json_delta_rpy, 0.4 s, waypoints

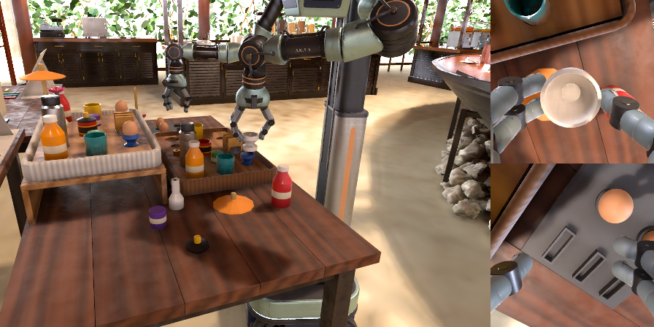R 531 -279 891, 0 -1 -100, 86 -50 0, 68, tips 0 -43 145, 12 42 147, -12 42 147. L 263 312 954, 0 -21 -98, -100 0 0, 42, tips 0 30 145, 12 -29 147, -12 -29 147. Base. Camera 355 1297 1259, -7 -93 -37, -100 7 3

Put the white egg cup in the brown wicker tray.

{"right": {"position": {"x": 0.0, "y": -1.6, "z": -0.4}, "rotation": {"roll": 0.1, "pitch": 0.0, "yaw": 0.0}, "thumb": {"thumb_x": 0.0, "thumb_y": -0.3, "thumb_z": 0.0}, "index": {"index_x": 0.0, "index_y": -0.1, "index_z": 0.1}, "middle": {"middle_x": 0.0, "middle_y": -0.3, "middle_z": 0.0}}, "left": {"position": {"x": -0.1, "y": -2.3, "z": 1.0}, "rotation": {"roll": 0.1, "pitch": 0.0, "yaw": 0.0}, "grip": 0.22, "thumb": {"thumb_x": 0.0, "thumb_y": -7.5, "thumb_z": -1.7}, "index": {"index_x": 0.0, "index_y": 6.7, "index_z": -0.8}, "middle": {"middle_x": 0.0, "middle_y": 5.6, "middle_z": -1.0}}, "base": {"forward": 14.6, "left": -125.5, "turn_left": -4.2}}
